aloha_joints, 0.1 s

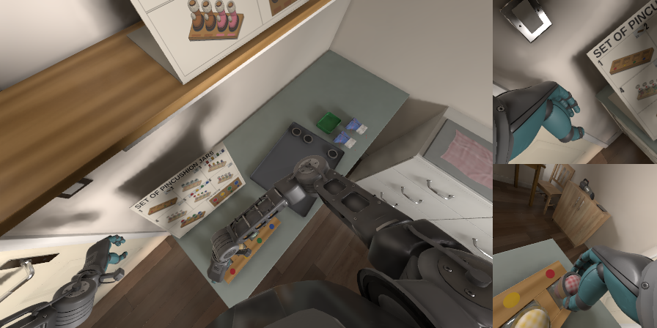R joints 51 8 -113 103 65 -47 -40, 111 118 92, 4 -1 -100, -75 66 -3, 50, tips 15 13 124, 24 78 125, 6 79 125, -10 43 56. L joints -23 117 -41 138 -12 -45 134, 296 428 209, 0 2 -100, -96 -28 -1, 29, tips 15 -25 124, 24 -69 125, 6 -69 126, -10 -40 66. Torso joints 614. Base. Head -19 69. Camera 213 -19 872, 34 -12 -93, -33 -94 0
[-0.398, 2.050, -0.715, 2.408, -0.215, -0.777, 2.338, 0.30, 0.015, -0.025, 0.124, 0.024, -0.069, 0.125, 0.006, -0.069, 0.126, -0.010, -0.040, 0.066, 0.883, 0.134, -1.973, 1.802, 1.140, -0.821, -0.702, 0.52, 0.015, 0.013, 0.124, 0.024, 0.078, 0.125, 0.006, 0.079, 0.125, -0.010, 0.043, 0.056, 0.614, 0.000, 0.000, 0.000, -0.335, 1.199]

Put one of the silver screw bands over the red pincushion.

[-0.399, 2.049, -0.714, 2.408, -0.214, -0.778, 2.337, 0.31, 0.015, -0.025, 0.124, 0.023, -0.069, 0.126, 0.006, -0.069, 0.126, -0.010, -0.040, 0.066, 0.880, 0.148, -1.967, 1.798, 1.177, -0.801, -0.742, 0.37, 0.015, 0.018, 0.124, 0.024, 0.076, 0.125, 0.006, 0.077, 0.125, -0.010, 0.042, 0.056, 0.614, 0.000, 0.000, 0.000, -0.334, 1.199]
